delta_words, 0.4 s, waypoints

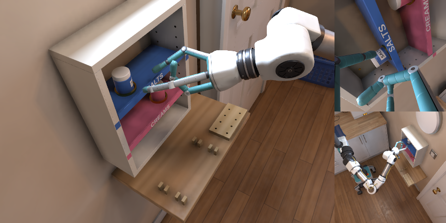R -66 392 466, -90 37 24, -4 46 -89, 70, tips 0 -40 199, -38 -22 123, -35 21 200. Base. Camera 759, -7 72 69, 99 10 0

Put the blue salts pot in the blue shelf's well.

R right 88 up 2 near 52 tipaway 0i500500500m499500501 B500500500
